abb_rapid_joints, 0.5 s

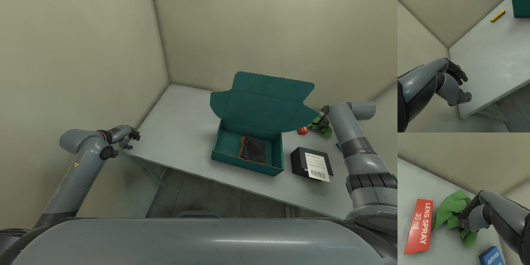R joints 22 52 -3 57 35 -53 25, 586 -671 49, 0 0 -100, 79 -61 0, 0, tips 16 37 124, 24 51 125, 6 50 125, -14 43 56. L joints -21 37 2 136 36 -66 4, 441 303 92, 9 -3 -100, -95 28 -9, 30, tips 17 -24 124, 26 -70 124, 6 -70 124, -15 -70 121. Torso joints 690. Base. Head 0 54. Camera 123 0 614, 58 0 -81, 0 -100 0
T_ROB_R: MoveAbsJ [21.6,52.1,-3.1,57.2,35.4,-53.4,25.3], vmax, fine, tool0;
T_ROB_R: g_MoveTo 0.0;
T_ROB_R: Set_thumb [15.9,37.4,124.4];
T_ROB_R: Set_index [23.8,51.3,125.2];
T_ROB_R: Set_middle [5.6,50.0,124.8];
T_ROB_R: Set_ring [-13.6,43.1,56.2];
T_ROB_L: MoveAbsJ [-21.4,36.8,1.6,136.5,35.5,-65.6,4.0], vmax, fine, tool0;
T_ROB_L: g_MoveTo 29.6;
T_ROB_L: Set_thumb [16.7,-23.9,123.5];
T_ROB_L: Set_index [25.6,-69.8,124.5];
T_ROB_L: Set_middle [5.6,-70.2,124.4];
T_ROB_L: Set_ring [-14.7,-70.1,120.7];
Set_torso [689.7];
Set_base [0.0,0.0,0.0];
Set_head [0.1,54.4];

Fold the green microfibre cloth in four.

T_ROB_R: MoveAbsJ [16.5,57.0,2.7,67.3,42.1,-56.5,18.2], vmax, fine, tool0;
T_ROB_R: Set_thumb [19.1,59.5,116.4];
T_ROB_R: Set_index [22.8,40.7,121.0];
T_ROB_R: Set_middle [5.6,40.7,119.9];
T_ROB_R: Set_ring [-13.4,43.4,56.1];
T_ROB_L: MoveAbsJ [-21.3,36.8,1.6,136.4,35.5,-65.5,4.0], vmax, fine, tool0;
T_ROB_L: g_MoveTo 29.7;
T_ROB_L: Set_thumb [16.8,-24.5,123.7];
T_ROB_L: Set_index [25.3,-69.0,124.6];
T_ROB_L: Set_middle [5.6,-69.8,124.4];
T_ROB_L: Set_ring [-14.4,-69.6,120.6];
